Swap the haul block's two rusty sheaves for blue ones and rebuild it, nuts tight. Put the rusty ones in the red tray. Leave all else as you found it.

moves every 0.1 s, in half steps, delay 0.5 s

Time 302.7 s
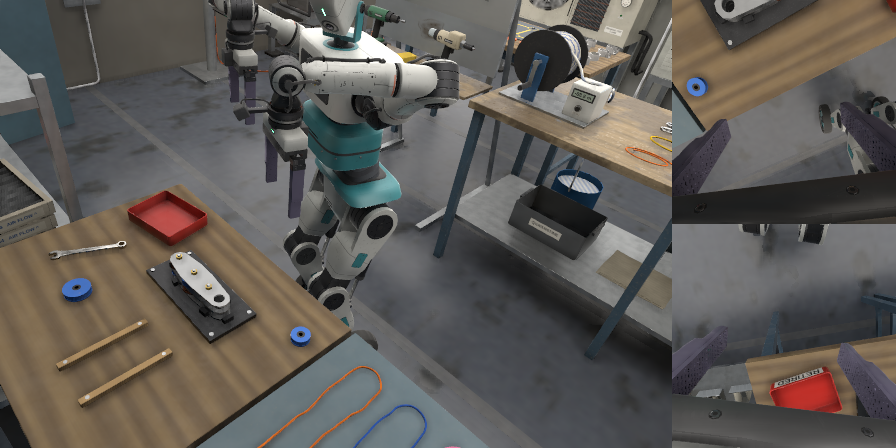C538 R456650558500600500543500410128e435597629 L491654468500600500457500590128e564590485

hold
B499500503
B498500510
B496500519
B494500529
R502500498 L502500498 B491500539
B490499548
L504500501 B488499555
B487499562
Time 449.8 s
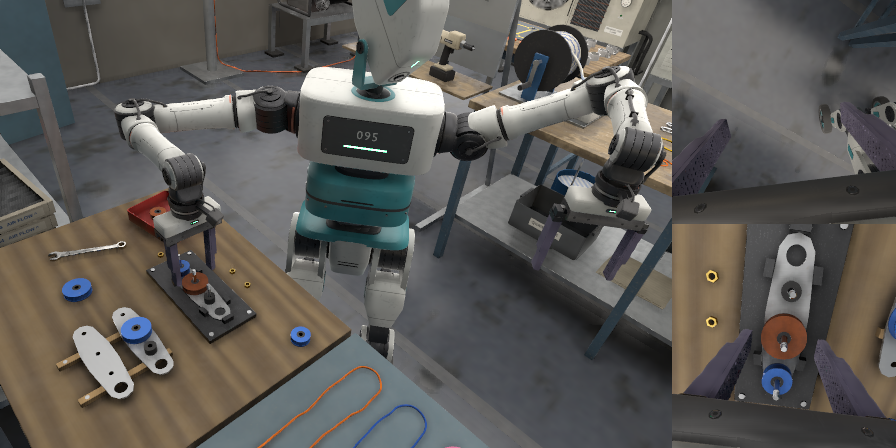C538 R444702450500600500428500430073e402640512 L634654425500600500401500511128e658590496

hold
R500500500500500500460
R500500500500500500490
R500500500500500500490
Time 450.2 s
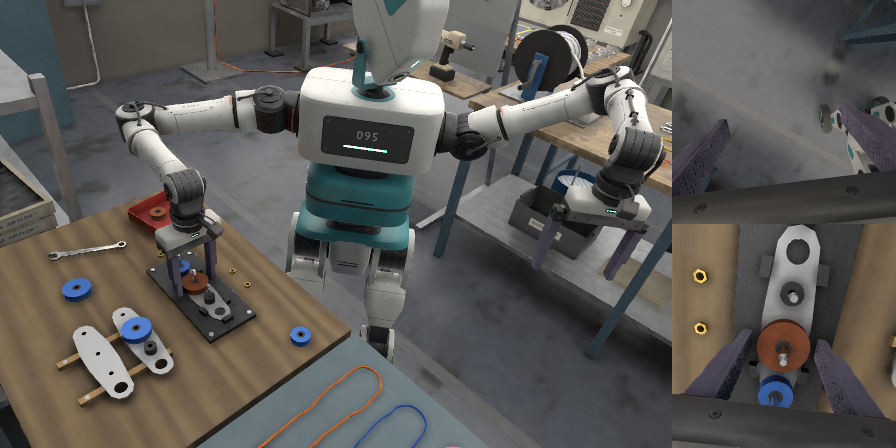C538 R444707450500600500428500431073e402641512 L634654425500600500401500511128e659590496

R500500500500500500490
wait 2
R500486500
R500472500
R502454500
R502444500e499478496
R500446500e498482498
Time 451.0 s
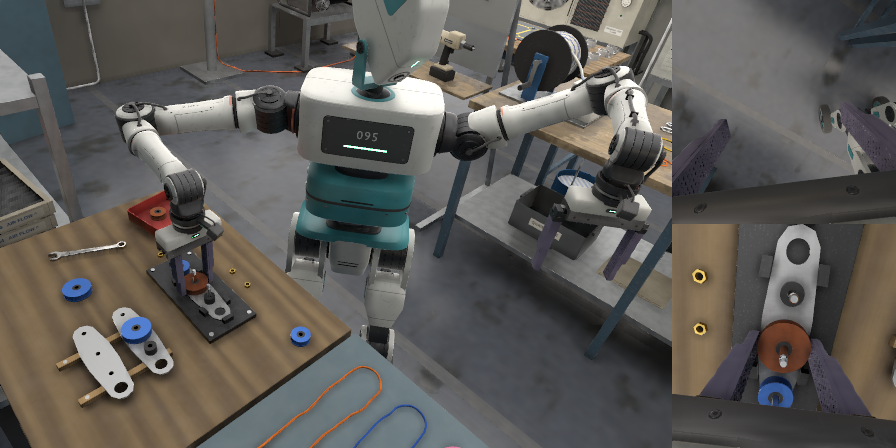C538 R444707450500600500428500431057e402641512 L634654425500600500401500511128e658590496

R497456503
R489468524
R477478550
R467492577
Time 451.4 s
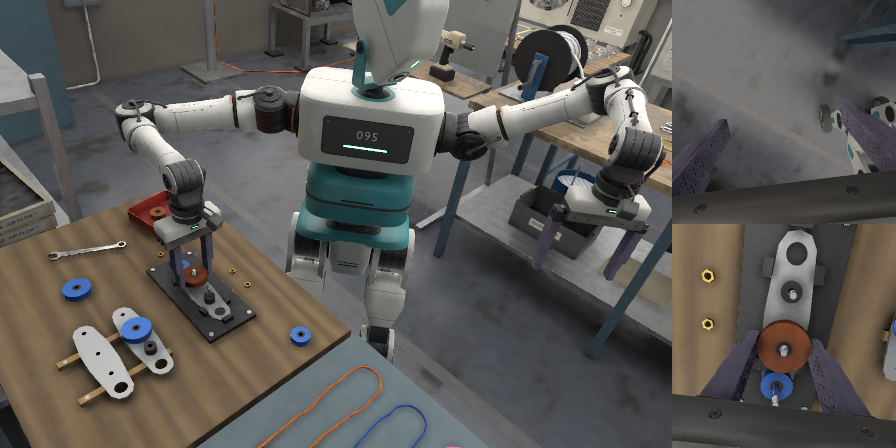C538 R444697450500600500428500430057e402638512 L634654425500600500401500511128e658590496

R460504594
R456506599
R456506599
R456514599
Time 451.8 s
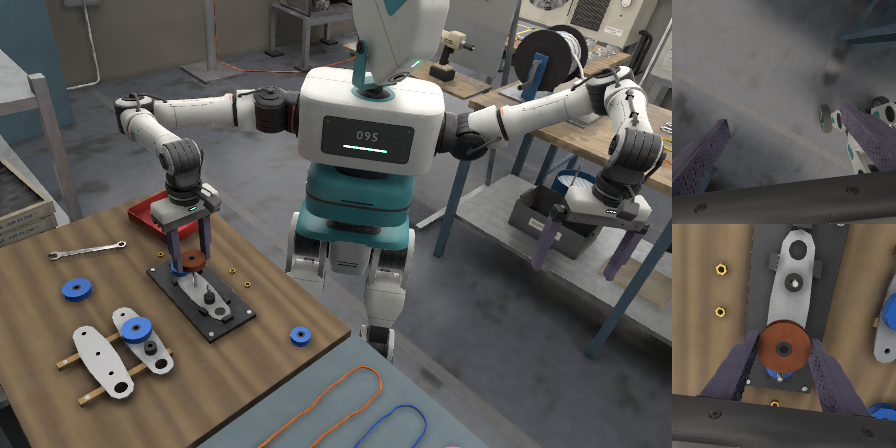C538 R442691455500600500428500431057e401636518 L634654425500600500401500511128e658590496

R457520597e540472627
R457524597e553476624
R458524593e563474616
R465520578e557482586
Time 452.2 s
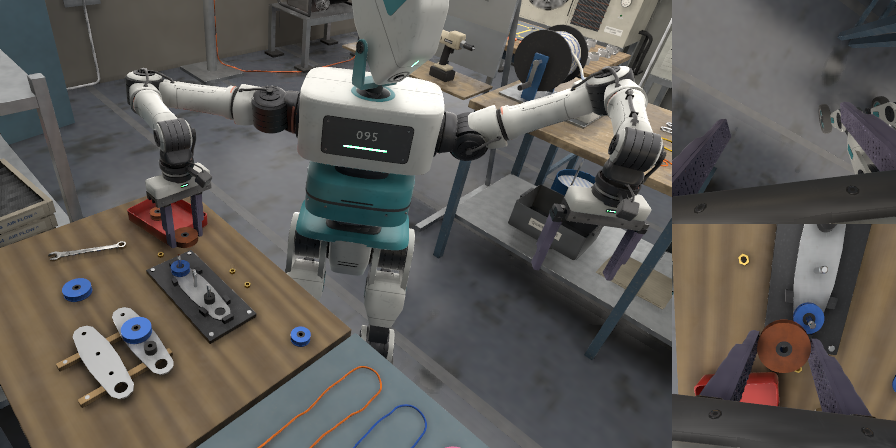C538 R432693479500600500428500430057e402629545 L634654425500600500401500511128e659590496

R476514556
R486508530
hold
hold
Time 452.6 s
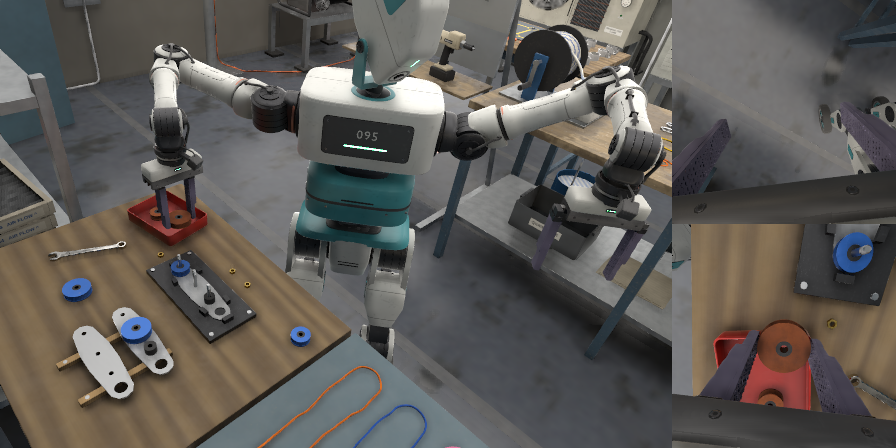C538 R424697498500600500428500430057e413623572 L634654425500600500401500511128e659590496

hold
R500516500
R500534500
R500544500
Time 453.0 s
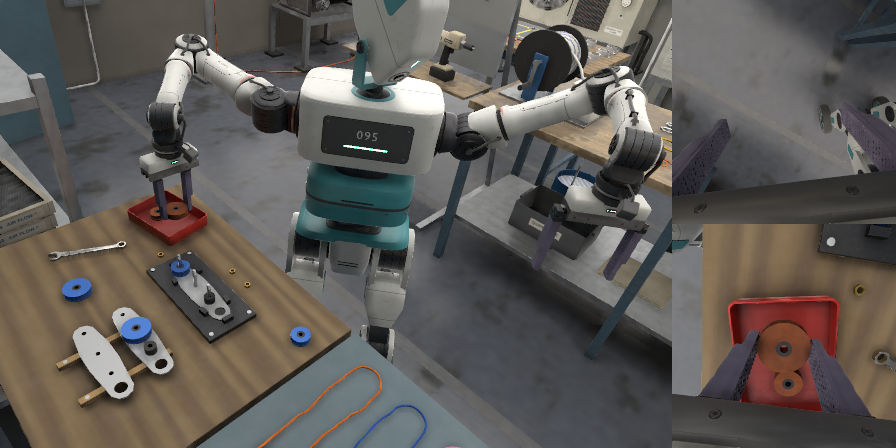C538 R420699506500600500428500430057e420622580 L634654425500600500401500511128e659590496

R500542500
R500532500
R500520500500500500513
R500508498
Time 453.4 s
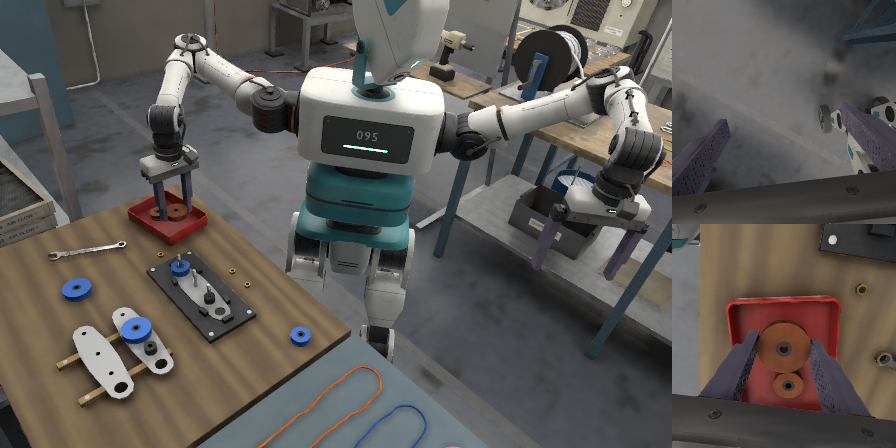C538 R420704506500600500428500431057e419621579 L634654425500600500401500511128e658590496

hold
hold
hold
hold
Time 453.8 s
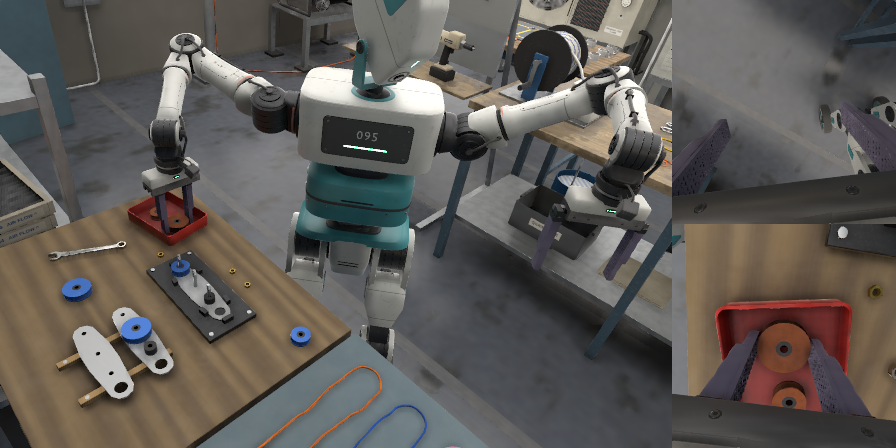C538 R420711506500600500428500431058e417621577 L634654425500600500401500511128e658590496

R500480500e505506507
R500460500e509506514
R495448493
R488446481500500500503
R471466453
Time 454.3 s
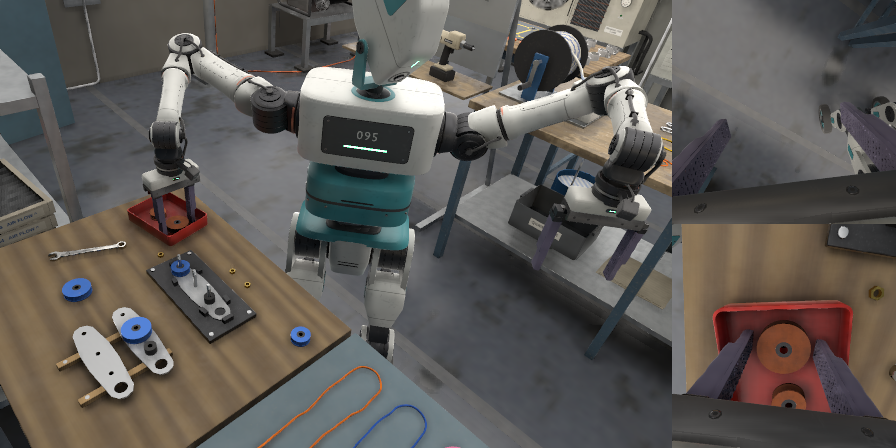C538 R420711506500600500428500431070e417621577 L634654425500600500401500511128e658590496

R456492427
R448506415
R447508413
R448506415
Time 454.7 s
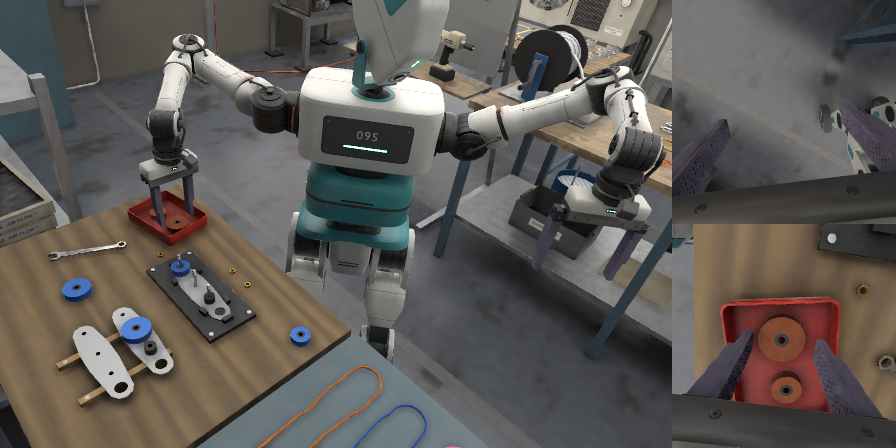C538 R419700504500600500428500431070e418622578 L634654425500600500401500511128e658590496

R448506415
R448506415
R446506415
R446506415
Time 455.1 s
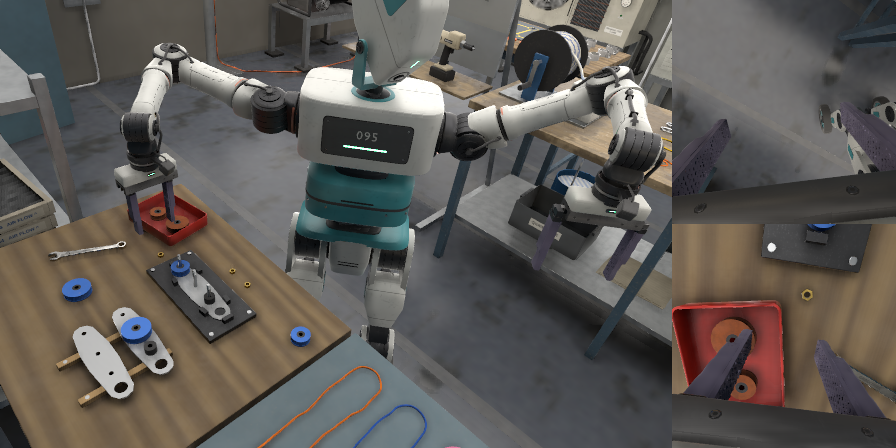C538 R408700487501600501428501431073e407625561 L634654425500600500401500511128e658590496

R446504415
R446504415
R448504417e502518415
R457504432
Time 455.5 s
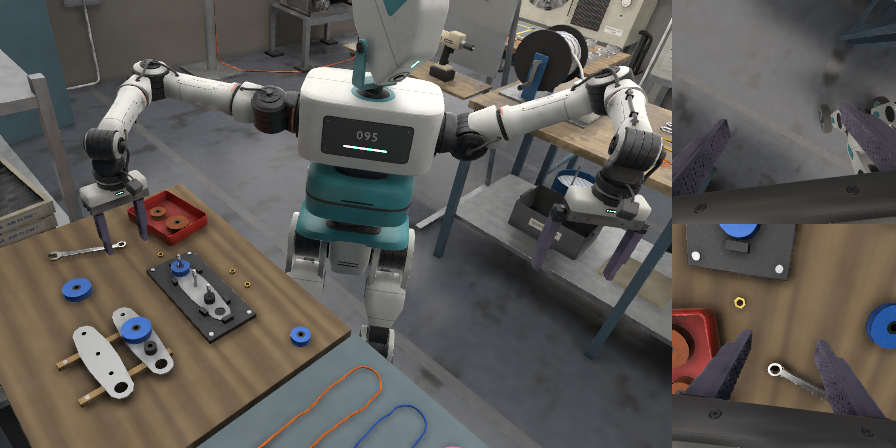C538 R395701466501600501428501431073e401630542 L634654425500600500401500511128e658590496

R468500450
R481502475
hold
R498500500
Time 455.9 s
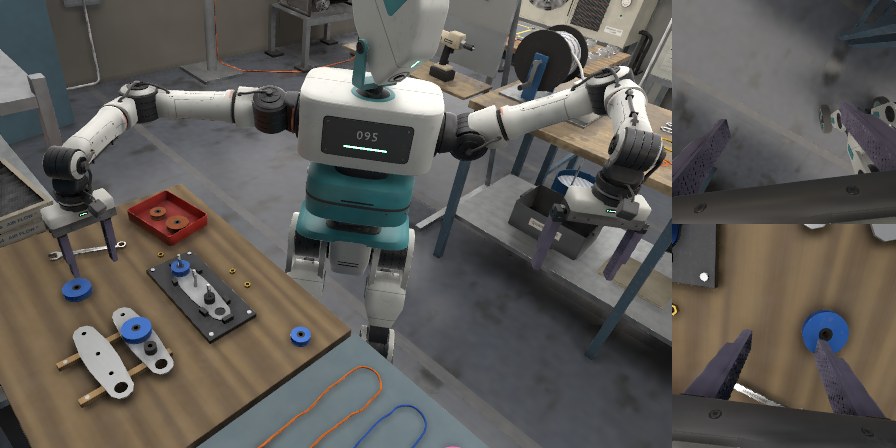C538 R386702450501600501428501431073e400636523 L634654425500600500401500511128e658590496

hold
R500502500
R500512500
R498522502
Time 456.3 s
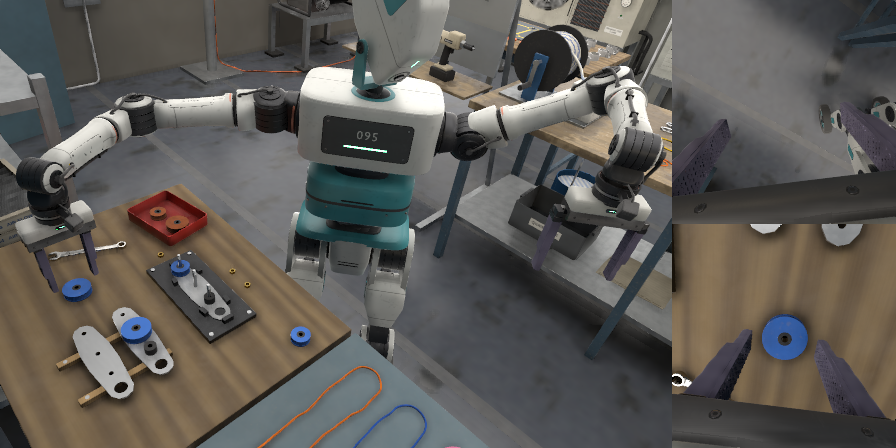C538 R381703443500600500428501430073e402637515 L634654425500600500401500511128e659590496

R498528502
R500530500
R500526500
R500520500500500500460
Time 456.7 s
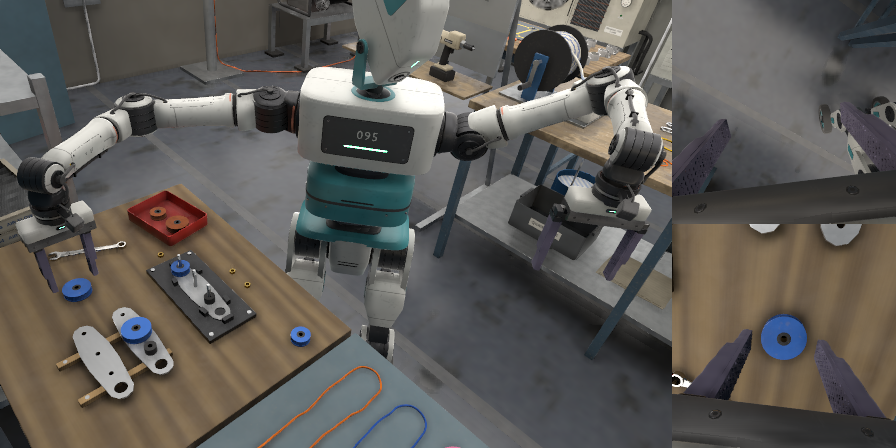C538 R381704443500600500428500431073e402637515 L634654425500600500401500511128e659590496

R500514500500500500460
R500506498498500500460
R500502500500500500460
R500500500500500500490
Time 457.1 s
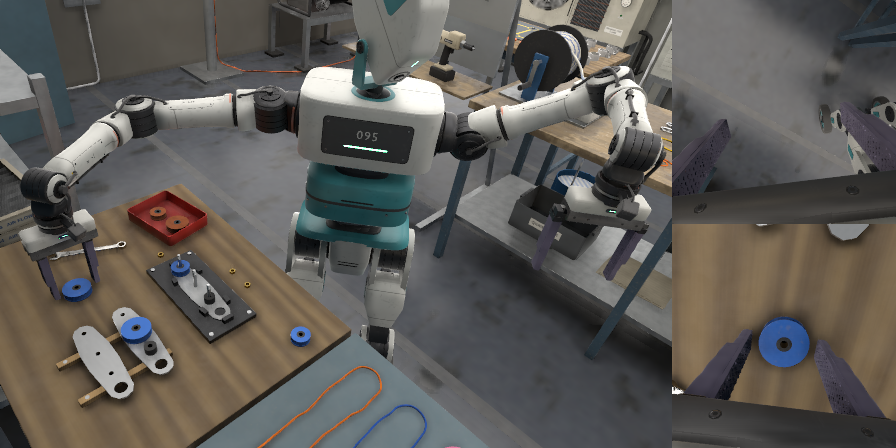C538 R381710443500600500428500431073e402639515 L634654425500600500401500511128e659590496

R500500500500500500490
R500500500500500500490
hold
hold
